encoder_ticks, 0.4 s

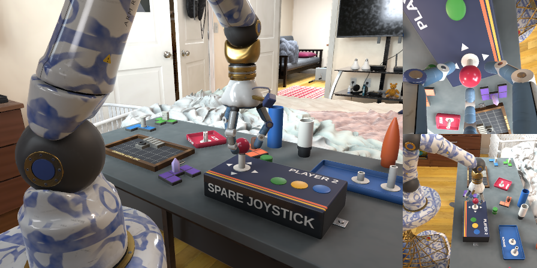R joints 73 20 54 114 -19 56 -118, 410 -179 124, 0 0 -100, -31 95 0, 54, tips 0 -35 147, 30 18 146, -30 18 146. Torso joints 510. Base. Camera -249 -310 367, 90 31 -31, 32 -95 -4
2873,2272,2657,3340,1831,2683,710,54,0,-35,147,30,18,146,-30,18,146,510,0,0,2048

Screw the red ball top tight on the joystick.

2871,2273,2655,3341,1830,2681,714,38,0,-24,147,22,13,146,-22,13,146,510,0,0,2048
